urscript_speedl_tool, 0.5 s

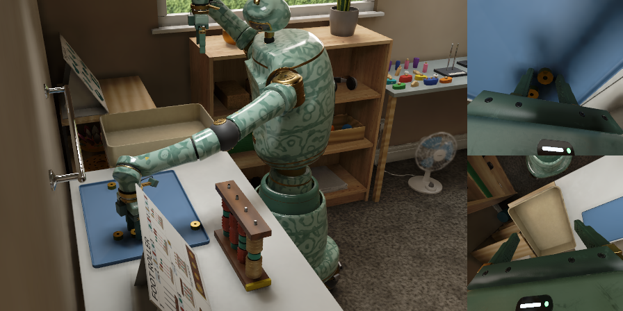R -119 522 1848, -1 100 0, 16 0 -99, 110. L -289 912 1223, 0 100 0, 59 0 -81, 45. Base. Camera 933, 0 47 88, 100 -1 0

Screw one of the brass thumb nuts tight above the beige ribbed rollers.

speedl(in_tool([0.000, 0.000, 0.000, 0.00, 0.00, 0.00]), a=5) # right
rq_move(0) # right
speedl(in_tool([0.000, 0.001, -0.009, 0.00, 0.00, 0.00]), a=5) # left
rq_move(255) # left
set_base([0.000, 0.000, 0.000])
